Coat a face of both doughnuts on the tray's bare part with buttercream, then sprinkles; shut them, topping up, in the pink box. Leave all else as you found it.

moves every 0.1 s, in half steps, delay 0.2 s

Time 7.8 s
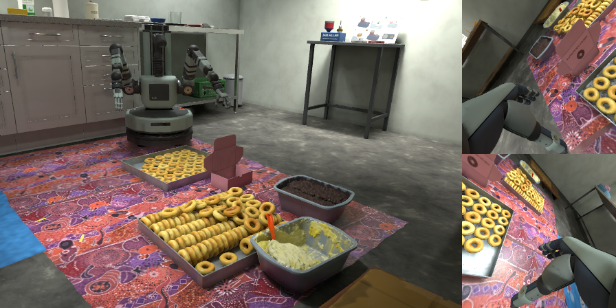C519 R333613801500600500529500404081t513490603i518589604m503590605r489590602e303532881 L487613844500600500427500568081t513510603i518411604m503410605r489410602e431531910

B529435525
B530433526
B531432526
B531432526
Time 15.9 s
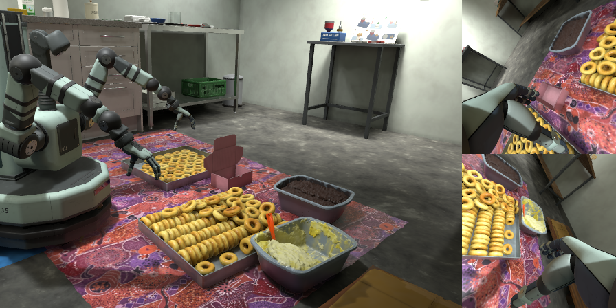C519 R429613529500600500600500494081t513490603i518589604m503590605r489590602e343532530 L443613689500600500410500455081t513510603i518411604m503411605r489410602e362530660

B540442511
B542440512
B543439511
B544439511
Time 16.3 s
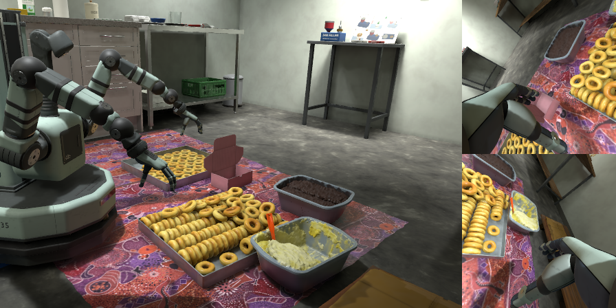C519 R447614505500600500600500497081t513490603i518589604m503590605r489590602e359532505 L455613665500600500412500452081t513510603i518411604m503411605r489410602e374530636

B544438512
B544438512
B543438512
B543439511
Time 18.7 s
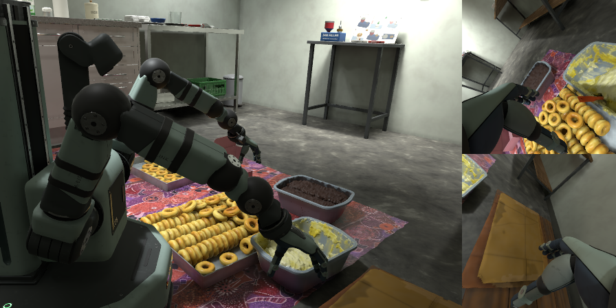C519 R534613405500600500599500512081t513490603i518589604m503590605r489590602e448532393 L518613564500600500420500439081t513510603i518411604m503410605r489410602e443531524

hold
L490542488500502500500
L479580477500504500500
L476598474500504500500
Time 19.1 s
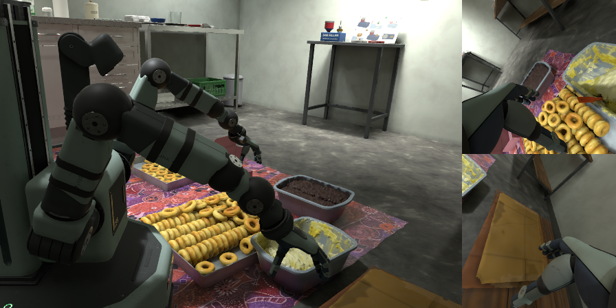C519 R535613405500600500599500512081t513490603i518589604m503590605r489590602e448532392 L518613564500600500420500439081t513510603i518411604m503410605r489410602e443531523

L480598473500504500500
L486600475500504500500
L489602479498504499500
L487600478498504499500
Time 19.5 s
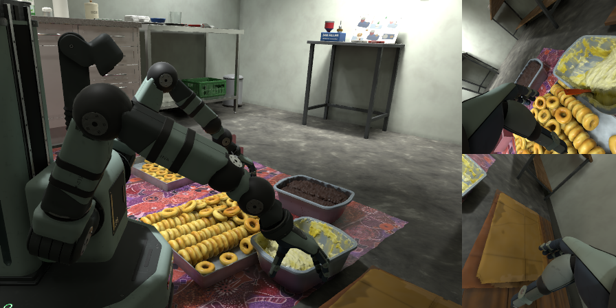C519 R534613405500600500599500512081t513490603i518589604m503590605r489590602e448532392 L514631559500600500419500442081t513510603i518411604m503410605r489410602e449534524

L483596477500504500500
L474592473499504502500
L465590469500504500500
L457588467500504500500
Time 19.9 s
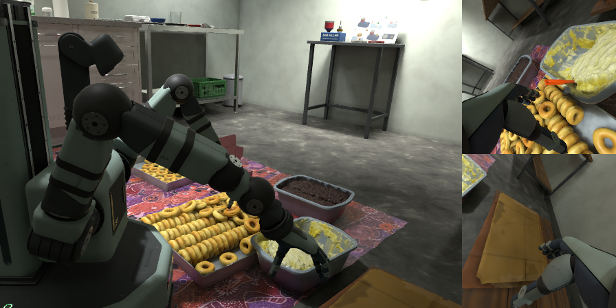C519 R535613405500600500599500512081t513490603i518589604m503590605r489590602e448532392 L511649555500600500417500444081t513510603i518411604m503410605r489410602e461543526

L458582469500504500500
L474552479
L490520492
hold
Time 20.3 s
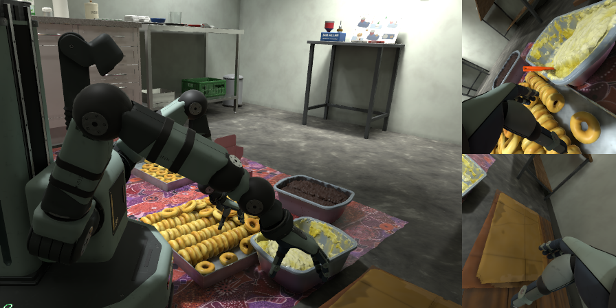C519 R535613405500600500599500512081t513490603i518589604m503590605r489590602e448532392 L503669547500600500415500447081t513510603i518411604m503410605r489410602e472555526

hold
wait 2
L502504501
hold
hold
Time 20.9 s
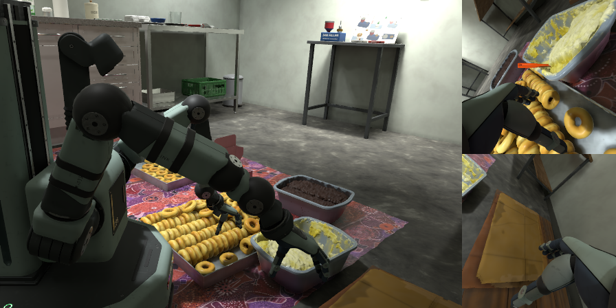C519 R535613405500600500599500512081t513490603i518589604m503590605r489590602e448532392 L501672546500600500415500447081t513510603i518411604m503410605r489410602e473557525

hold
L501542503
L503582503
L503604503
L503594503
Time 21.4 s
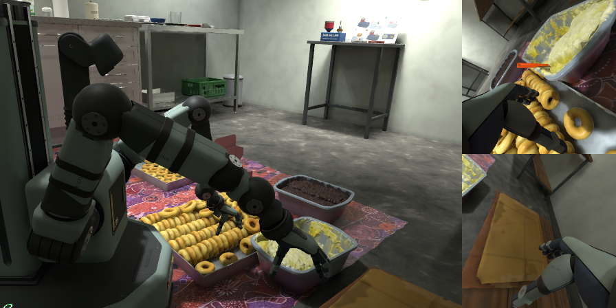C519 R534613405500600500599500512081t513490603i518589604m503590605r489590602e448532392 L502672546500600500415501447081t513510603i518411604m503410605r489410602e475560526

L499560502
L499522502
hold
hold
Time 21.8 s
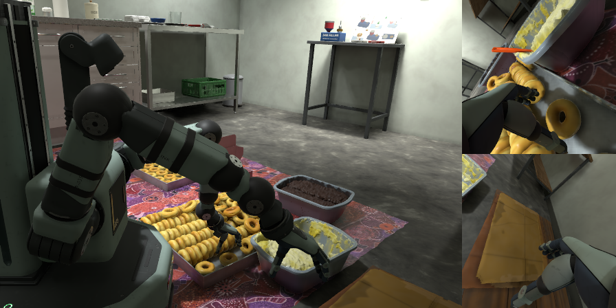C519 R535613405500600500599500512081t513490603i518589604m503590605r489590602e448532392 L502693547500600500415500448081t513510603i518411604m503410605r489410602e482577527

L500522500
L501542498
L498548499
L500538500
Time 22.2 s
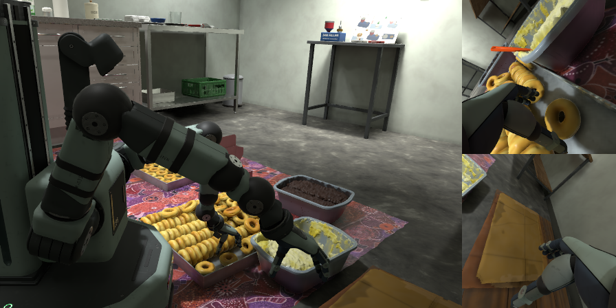C519 R534613405500600500599500512081t513490603i518589604m503590605r489590602e448532392 L503694547500600500415500448081t513510603i518411604m503410605r489410602e483579527

L500534500
L500532500
L500522500
hold
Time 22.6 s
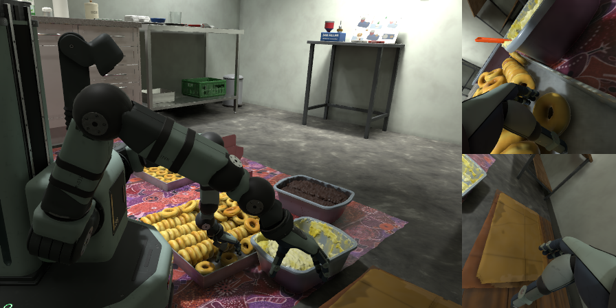C519 R535613405500600500599500512081t513490603i518589604m503590605r489590602e448532392 L503702547500600500415500448081t513510603i518411604m503410605r489410602e484587527

hold
Lt500499500i500502500m500502500r500502500
Lt500495501i500505501m500506500r500505500
Lt500492501i500508501m500509500r500508500
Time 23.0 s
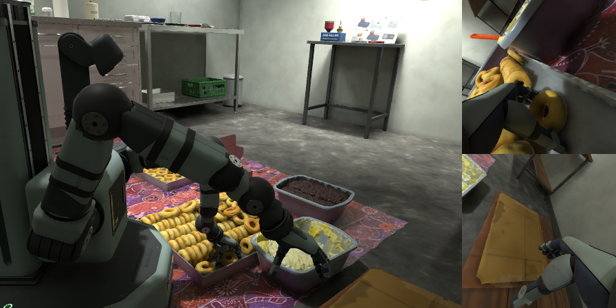C519 R535613405500600500599500512081t513490603i518589604m503590605r489590602e448532392 L503705547501600501415501448081t513510603i518411604m503411605r489410602e485590527

Lt500492501i500507501m500512501r500510500
Lt500493500i500506500m500506500r500505500
Lt500494500i500504500m500506501r500505500
Lt500498500i500499500m500501500r500504500
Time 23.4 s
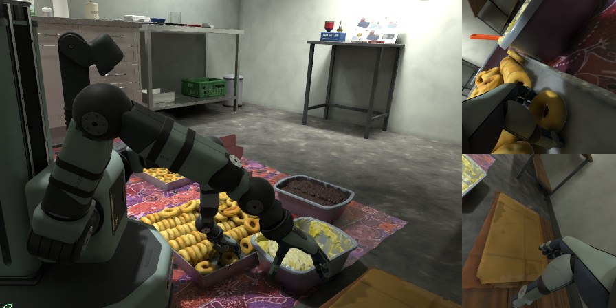C519 R534613405500600500599500512081t513490603i518589604m503590605r489590602e448532392 L503705547501600501415501448072t513503604i518420606m503418605r490420602e485590527

Lt500494501i500502501m500504501r500506500
L498504499t500494501i500503500
L499494497
L501484496m500503500
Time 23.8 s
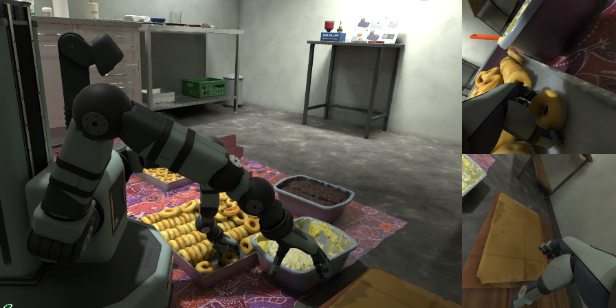C519 R534613405500600500599500512081t513490603i518589604m503590605r489590602e448532392 L503705547501600501415501448067t513500604i518421606m503419605r490425602e485590527

L503466497
L503450499t500497500m500501500r500501500
L503432499i500502500
L502420501t500497500
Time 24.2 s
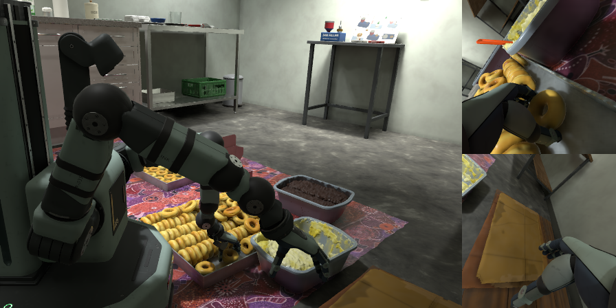C519 R535613405500600500599500512081t513490603i518589604m503590605r489590602e448532392 L503701546500600500415500448062t513497605i518423605m503423605r490427602e484585527

L502414501t500497500i500503500m500501500r500501500
L502412501
L502410501t500497500m500501500r500502500
L500414500t500498500m500501500
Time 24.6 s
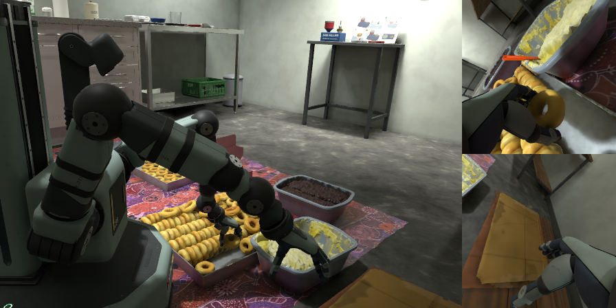C519 R535613405500600500599500512081t513490603i518589604m503590605r489590602e448532392 L503682546500600500415500447060t512496605i518423605m503424606r490428602e479569527

L500448500
L500484500t500499500r500501500
hold
Lt500499500
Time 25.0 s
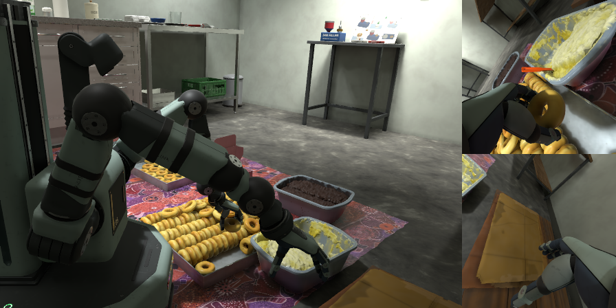C519 R534613405500600500599500512081t513490603i518589604m503590605r489590602e448532392 L503668546500600500415500447059t512495605i518424605m503424605r490429602e471553525

L509502499
L543502488497498503500t500499500
L582502475493496508500i500501500
L602500468492494510500
L602500468495494509500t500499500
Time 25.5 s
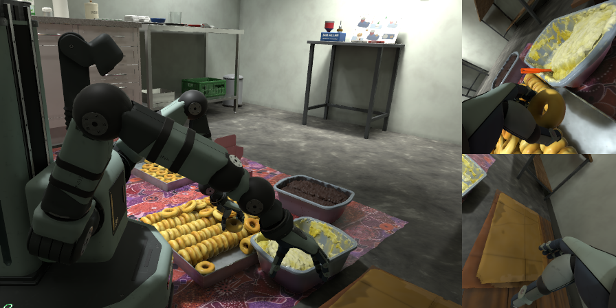C519 R535613405500600500599500512081t513490603i518589604m503590605r489590602e448532392 L504668546500600500415500447059t512496605i518424605m503425605r490430602e471553524

L601500470495494509500
L601502470495494509500
L603502471495494509500
L601502470493494506500
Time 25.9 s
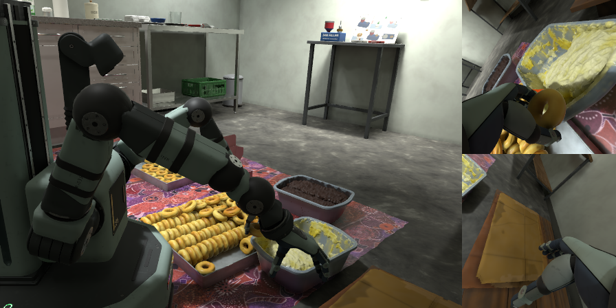C519 R535613405500600500599500512081t513490603i518589604m503590605r489590602e448532392 L525667539493600495418492444060t512496605i518423605m503425605r490430602e475559519

L594506472493494506500
L580516475495496507500
L548538482
L516556487
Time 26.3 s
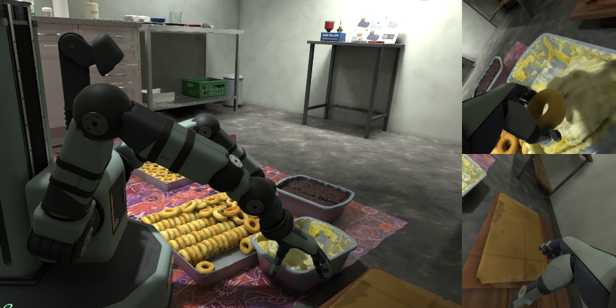C519 R535613405500600500599500512081t513490603i518589604m503590605r489590602e448532392 L549668532487599490421483440060t512496605i518423605m503425606r490430602e481571516

L501554492
L498538495t500499500
L498520499t500502500i500500501m500498500r500497500
L498508499t501505501i500496501m500494500r500491500
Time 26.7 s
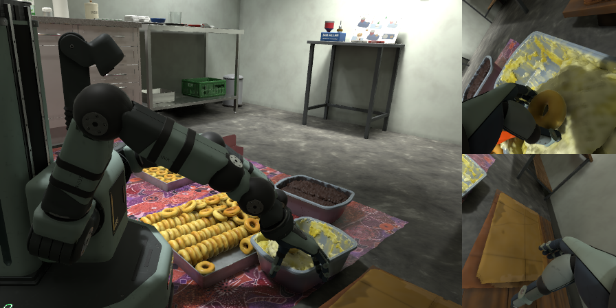C519 R535613405500600500599500512081t513490603i518589604m503590605r489590602e448532392 L555677528485598489422481440060t512496605i518423605m503425606r490430602e485584515

Lt501507500i500493500m500492500r500488500
Lt501507500r500490500
Lt501507499i500495499r500494500
Lt501507499i500495499
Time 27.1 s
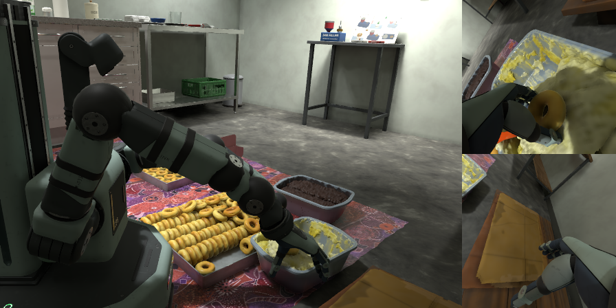C519 R535613405500600500599500512081t513490603i518589604m503590605r489590602e448532392 L555679528486598489422482440065t512499605i518421606m503421606r490424602e485585515

hold
hold
hold
L507488498
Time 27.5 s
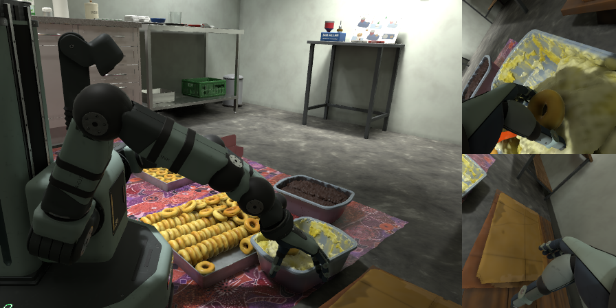C519 R535613405500600500599500512081t513490603i518589604m503590605r489590602e448532392 L555679528486598489422482440077t513506604i517416605m503417606r490416602e485585515

L512476496t500499500i500501500m500501500r500501500
L511478498t500495500i500506500m500504500r500504500
Lt500494500
Lt500495500i500505500m500504500r500504500
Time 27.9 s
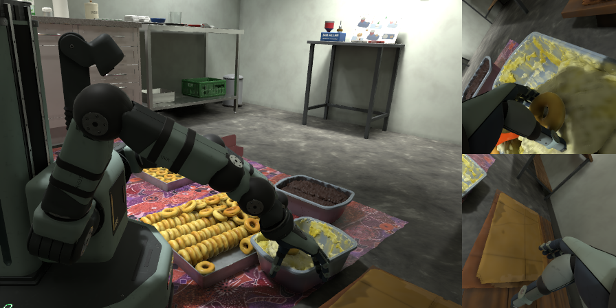C519 R535613405500600500599500512081t513490603i518589604m503590605r489590602e448532392 L556676528485598489422482440079t513507604i518415605m503417606r490416602e485584514

Lt500495500i500505500m500505500r500504500
Lt500498500i500502500m500500499r500505500
L500502500t500495501i500504501m500501500r500507500
Lt500494501m500501500r500506500
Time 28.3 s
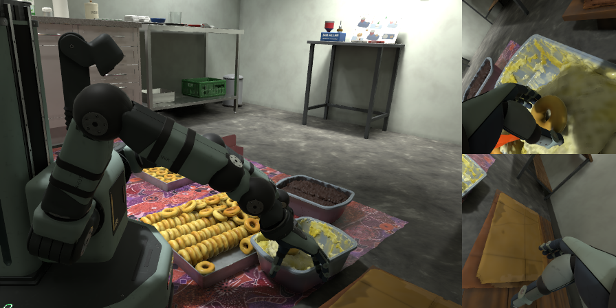C519 R535613405500600500599500512081t513490603i518589604m503590605r489590602e448532392 L557675528485598489422482440066t513501604i517422605m503422605r490421602e485584514

L500502500500496500500i500504500
L502506501501488503500t500496500
L501512503503478503500
L500510506503474503500
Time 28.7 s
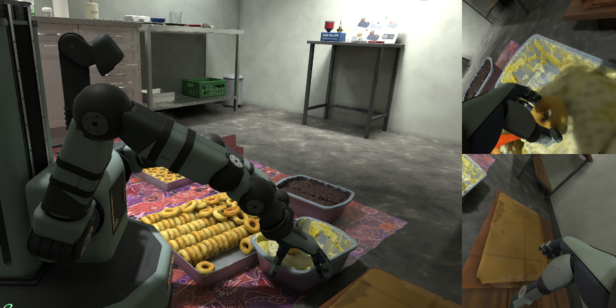C519 R535613405500600500599500512081t513490603i518589604m503590605r489590602e448532392 L557675528486598489423482439061t513497605i517424606m503423605r490428602e485584514

L495508507503474503500m500501500
L489504502501484503500t500496500i500503500r500501500
L483504494
L488502487499510497500m500502500
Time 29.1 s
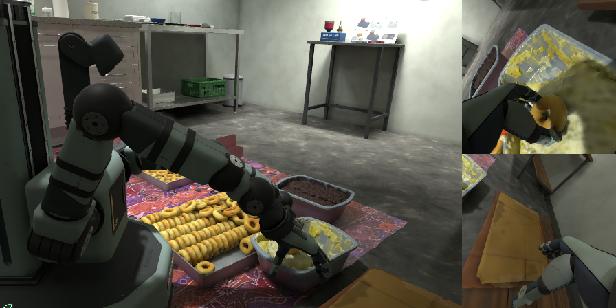C519 R535613405500600500599500512081t513490603i518589604m503590605r489590602e448532392 L557676528485598488433482428061t513497605i518425605m503423605r490429602e486588512

L496504481497522497500t500496500r500501500
L506504485495532496500i500504500r500502500
L514506492495536496500t500497500m500502500
L520508503495536496500t500498500i500503500
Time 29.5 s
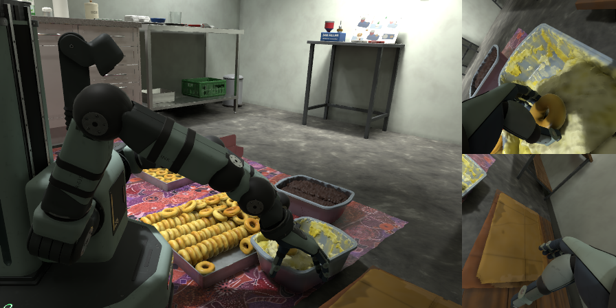C519 R535613405500600500599500512081t513490603i518589604m503590605r489590602e448532392 L554676526486598489431482430059t513496605i518425605m503423605r490429602e485584512

L519510512495534496500t500498500r500502500
L513508518495526496500t500498500
L504506519496514499500
L492504514500496500500t500498500
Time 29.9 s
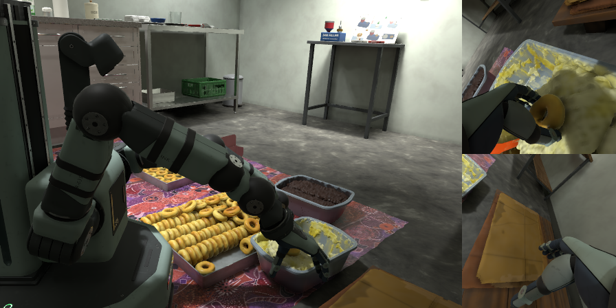C519 R535613405500600500599500512081t513490603i518589604m503590605r489590602e448532392 L558677526485598489415482451058t513496604i518427605m503425605r490430602e485585516

L486502503503482503500
L488500493503474503500
L495502490503472503500i500501500
L499502491503482503500t500500501i500499501m500499500r500497500
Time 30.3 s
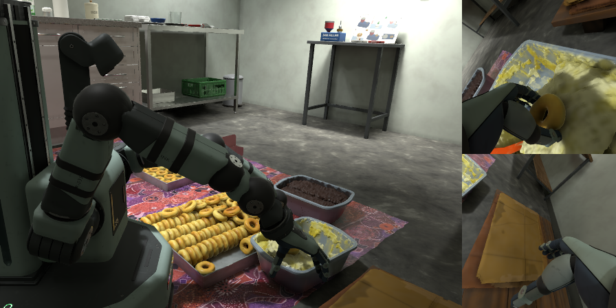C519 R535613405500600500599500512081t513490603i518589604m503590605r489590602e448532392 L557678529485598489415482451059t513497604i518427605m503425605r490431602e485585518

Lt500505501i500494501m500495500r500490500
L499504497500498500500t500507500i500491500m500493500r500487500
Lt500506500m500494500r500489500
hold
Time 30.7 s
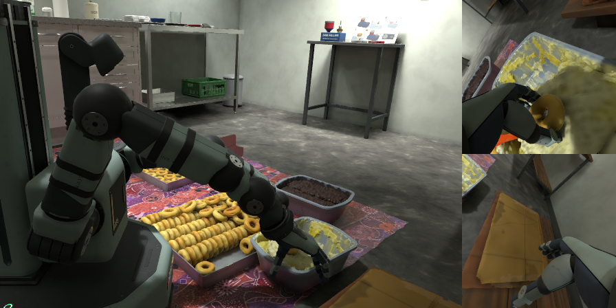C519 R535613405500600500599500512081t513490603i518589604m503590605r489590602e448532392 L556677527485598489422481440063t513499605i518424606m503422605r489427603e485585514

L501498503
L501492503
L503486503498508499500
L503490503493546495500
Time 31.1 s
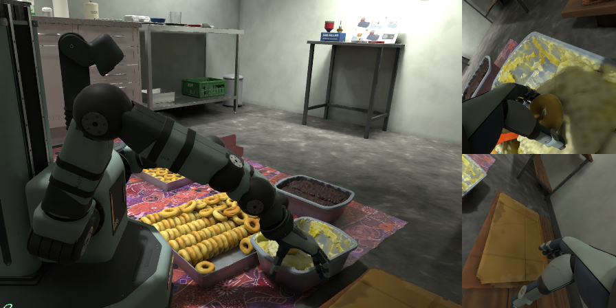C519 R535613405500600500599500512081t513490603i518589604m503590605r489590602e448532392 L556678527485598489423482439076t513505605i518417605m503417605r489417603e485585514

L503496503488584491500
L499500502483604487500
L499500502484606485500
L499500502483600487500
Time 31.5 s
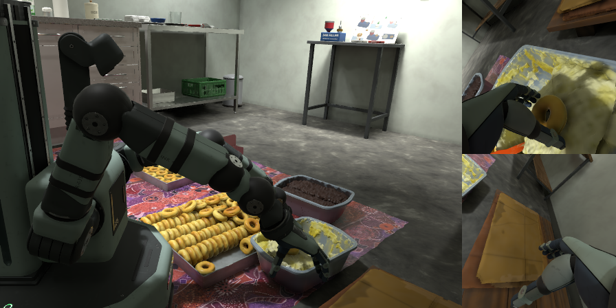C519 R535613405500600500599500512081t513490603i518589604m503590605r489590602e448532392 L557676528484598489407482467076t513505605i518417605m503417605r489417603e484582521

L498502499485594490500
L498502506490570492500
L497502507496534494500
hold
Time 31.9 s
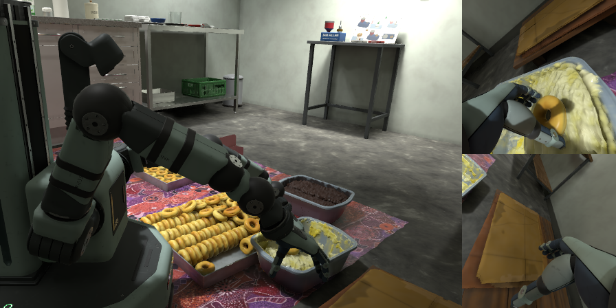C519 R535613405500600500599500512081t513490603i518589604m503590605r489590602e448532392 L557675527485598489406489532076t513505605i518417605m503417605r489417603e483593536

hold
Lt500498500i500504500m500503500r500502500
Lt500495500i500506500m500505500r500504500
Lt500497499i500506500m500505500
